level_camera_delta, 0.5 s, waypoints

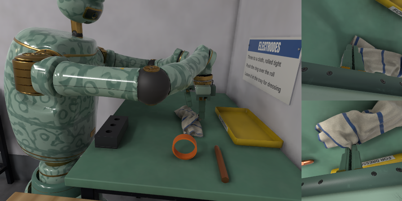R 199 268 693, 8 100 0, 17 -1 98, 3. L 183 280 859, 27 96 -2, 9 -4 -100, 2. Base. Camera 1184, 1 30 95, 100 -3 0

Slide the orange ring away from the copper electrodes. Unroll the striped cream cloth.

R437471505500500501503 L461481499505521510499 B500500500
